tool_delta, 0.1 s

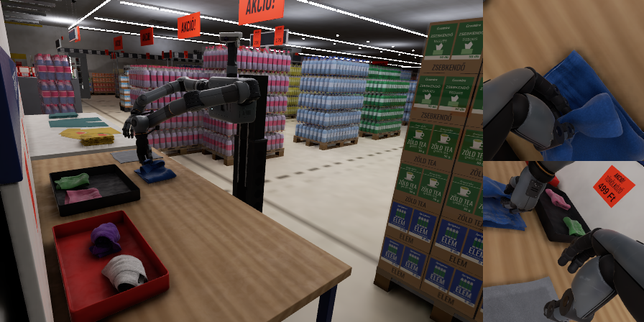R -653 385 1716, -2 99 -17, -13 -17 -98, 55, tips 17 11 124, 27 82 125, 6 82 125, -16 83 121. L -473 471 1459, 49 66 -57, 42 -76 -50, 6, tips 16 -36 123, 25 -58 124, 6 -59 123, -13 -56 121. Base. Camera 537, 1 29 96, 100 -4 0

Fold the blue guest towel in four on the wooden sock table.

R500500500500500500501t500500500i500500500m500500500r500500500 L500483498499499499494t501488496i499506498m500503499r500501499 B500500500
